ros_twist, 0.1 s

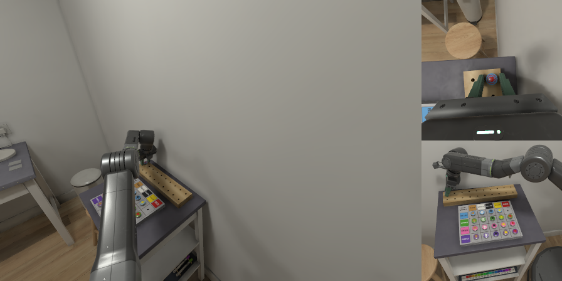R 777 -448 46, 40 1 -91, 1 -100 0, 35. Camera -107 -70 685, 58 -65 -49, -75 -67 0

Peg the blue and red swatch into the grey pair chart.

twist: {linear: {x: 0.000, y: 0.000, z: 0.000}, angular: {x: 0.00, y: 0.00, z: 0.00}}
gripper: {position: 0.000}
